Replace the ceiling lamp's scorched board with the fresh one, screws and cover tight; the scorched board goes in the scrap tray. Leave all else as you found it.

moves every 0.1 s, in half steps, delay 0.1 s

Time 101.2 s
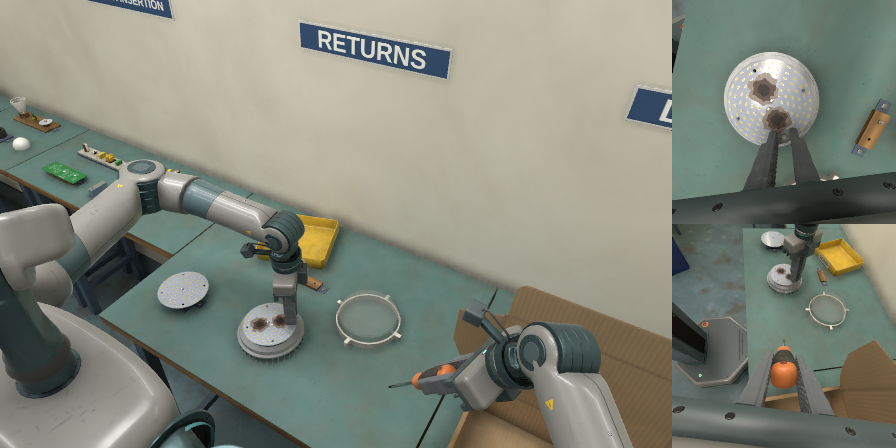C539 R538678366461582542574500568033e564645255 L472732443500600500508500600019e393657474

hold
hold
L498498499500486500500
L498498499500462500500
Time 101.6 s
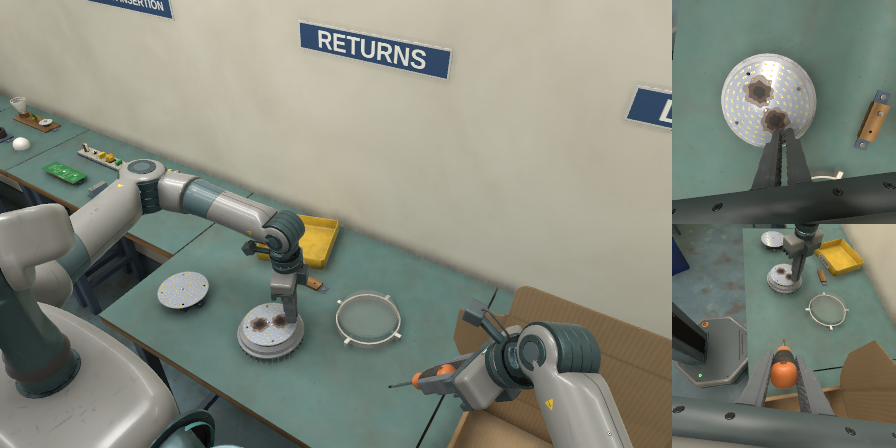C539 R538678366461582542574500568033e564645255 L472732443500600500513500599008e393657474

L498498499500426500500
L498498499501392498500
L498498499501370498500
L498498499501358498500e500506500
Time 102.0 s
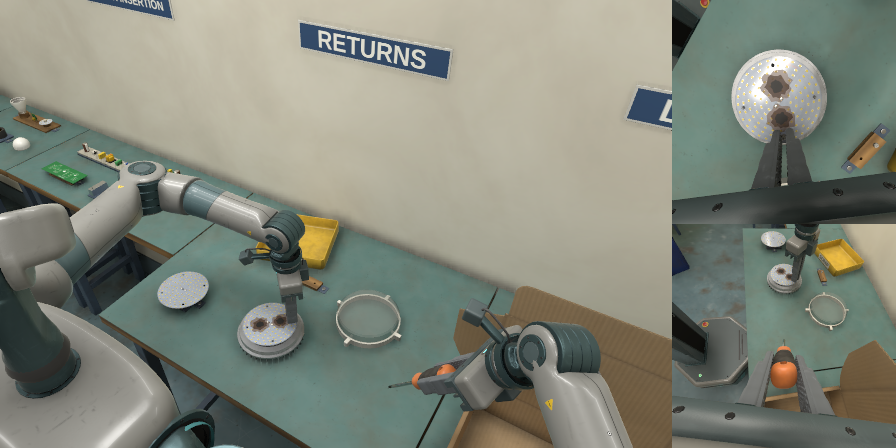C539 R538678366461582542574500568033e564645255 L472732443500600500469500595008e393657474

L498498499500354500500
L498498499500352500500
L498498499500350500500
L498498499500350500500
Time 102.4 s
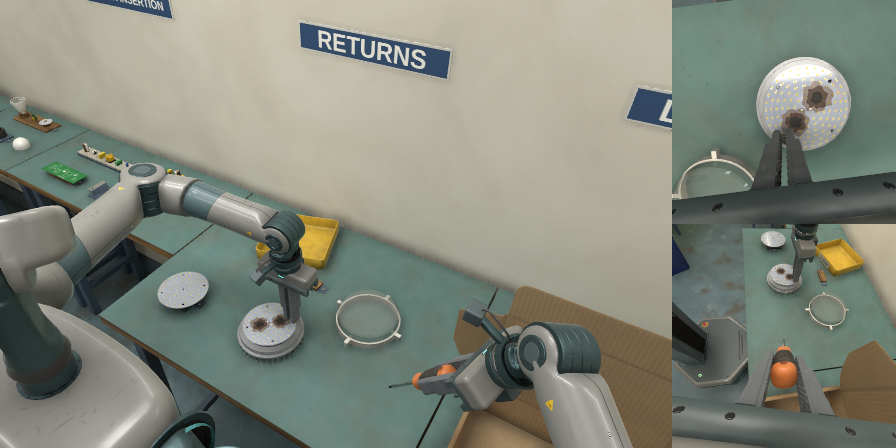C539 R538678366461582542574500568033e564646255 L472732443499600500409499541008e393659474

L497498501501350498500
L497498501501352498500
L497498501501352498500
L496498500501352498500
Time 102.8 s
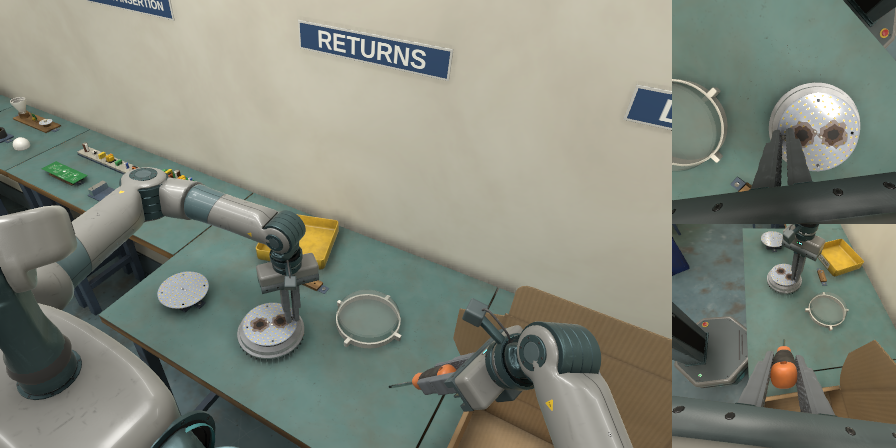C539 R538678366461582542574500568033e564646255 L472732443499600500409500458008e393661473

L496498500501350498500
L496498500500350500500
L496498500500350500500
L497498498500352500500
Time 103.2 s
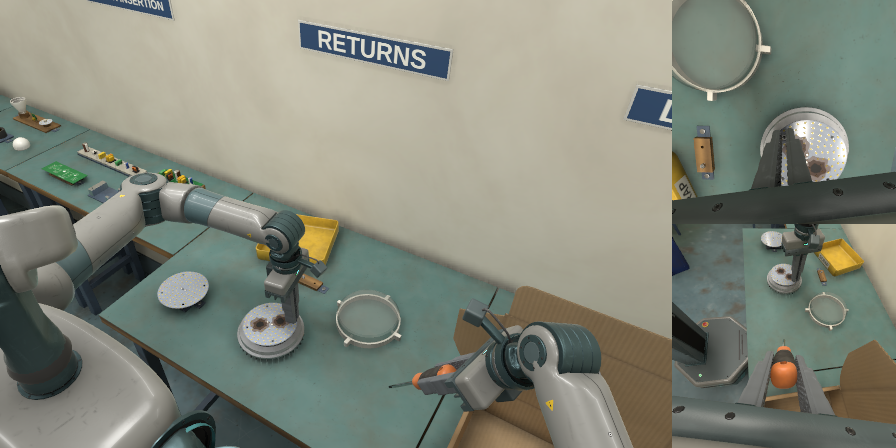C539 R538678366461582542574500568033e564646255 L473732443500600500472500404008e393665473

L497498498500352500500e502514497
L497498498500352500500
L497498498500350500500
L497498498500350500500
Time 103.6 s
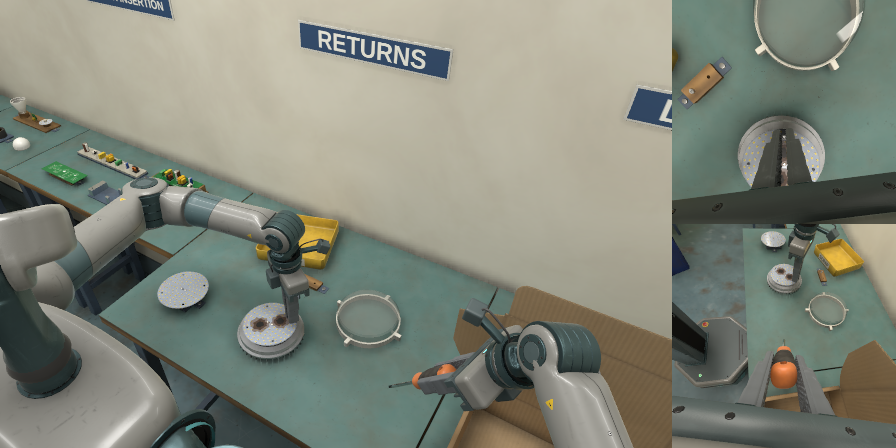C539 R538678366461582542574500568033e564646255 L473732443500600500554500416008e393667473

L497498498500350500500
L497498498500352500500
L497498498500352500500
L497498498498352499500
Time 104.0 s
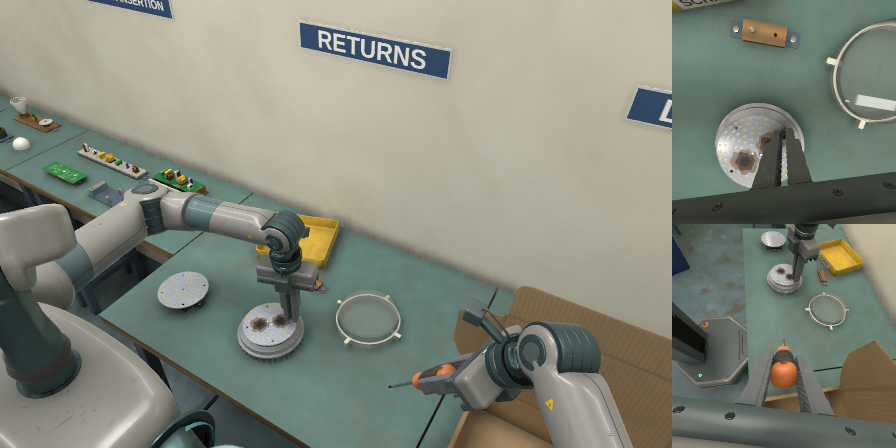C539 R538678366461582542574500568033e564646255 L472732443500600500599500486008e393671472

L497498498500362500500
L497498498500382500500
L497498498500416500500e501508498
L497498498500452500500
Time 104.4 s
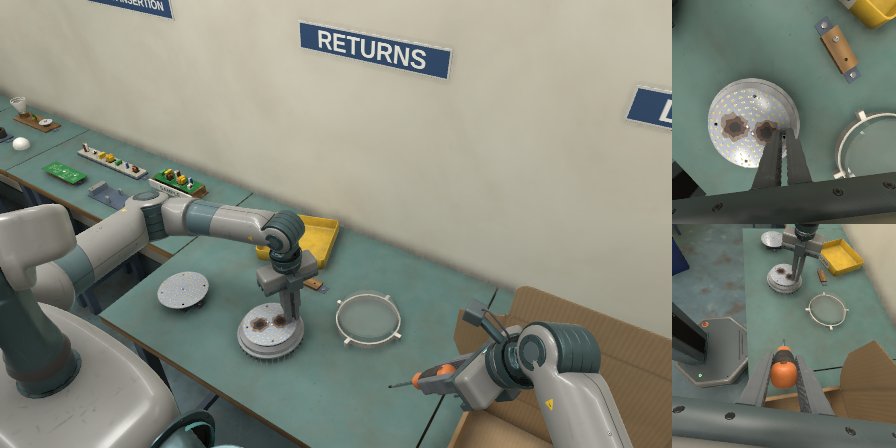C539 R538678366461582542574500568033e564646255 L472732443500600500582500557008e393675471

hold
hold
hold
hold
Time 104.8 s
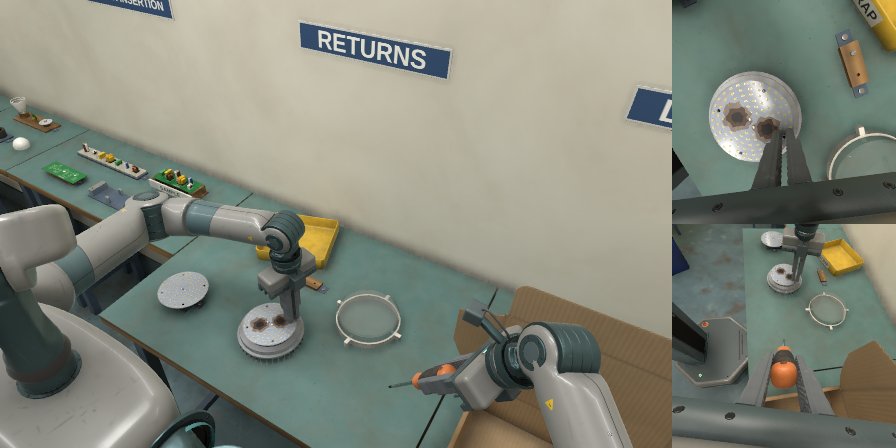C539 R538678366461582542574500568033e564646255 L472732443500600500573500569008e393675471

L497498498500500500511
hold
hold
hold
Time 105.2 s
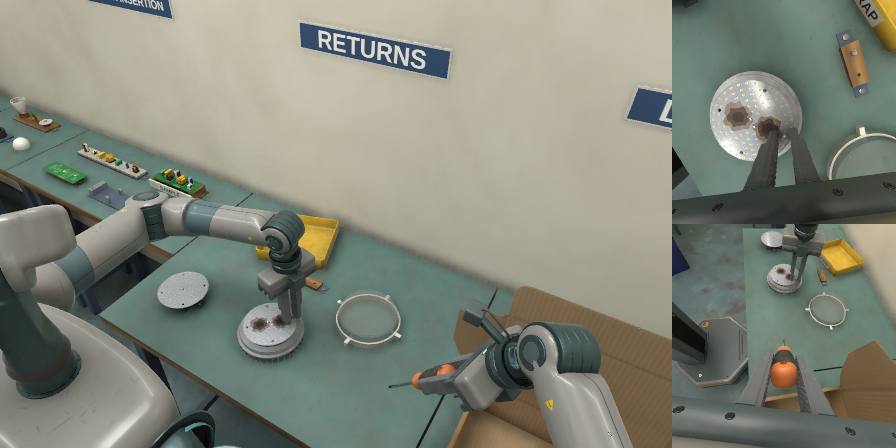C539 R538678366461582542574500568033e564646255 L472732443499600500573500569019e393675471

L498500499498508499500
L498500499498548499500
L498500499500594500500
L497498501501628498500
L497498501500644500500
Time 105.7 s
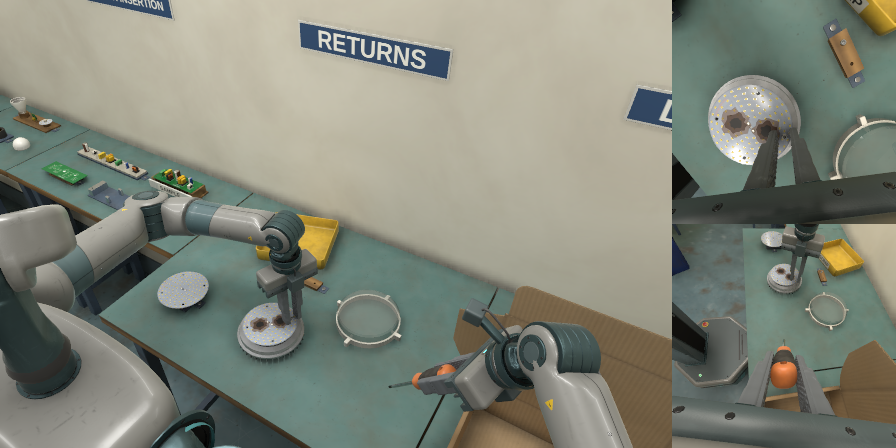C539 R538678366461582542574500568033e564646255 L472732443500600500586500551019e393674471

L497496501500648500500
L497498501500650500500
L498498499500650500500
L498498499498650499500
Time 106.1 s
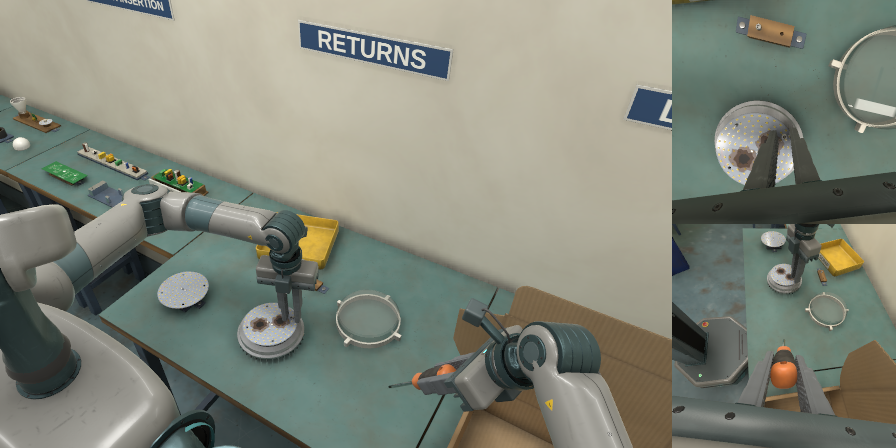C539 R538678366461582542574500568033e564646255 L472732443499600500596501471019e393671472

L497498498500650500500
L498498499498650499500
L498498499500650500500
L497498501500650500500
